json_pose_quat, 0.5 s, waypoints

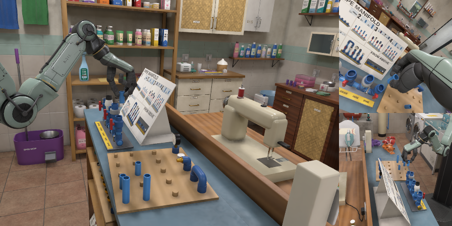R 630 -113 235, 3 -4 -100, 75 -66 5, 10, tips 19 38 148, 31 66 150, 8 69 149, -13 52 67. Camera -170 -747 500, 84 44 -32, 48 -88 6
{"arm": {"position": [0.630, -0.113, 0.235], "rotation": [0.024, 0.911, 0.411, 0.006], "gripper": 0.010, "thumb": [0.019, 0.038, 0.148], "index": [0.031, 0.066, 0.150], "middle": [0.008, 0.069, 0.149], "ring": [-0.013, 0.052, 0.067]}}

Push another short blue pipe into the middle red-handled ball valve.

{"arm": {"position": [0.688, -0.020, 0.226], "rotation": [0.020, 0.899, 0.437, 0.009], "gripper": 0.000, "thumb": [0.021, 0.056, 0.143], "index": [0.029, 0.057, 0.147], "middle": [0.008, 0.060, 0.145]}}
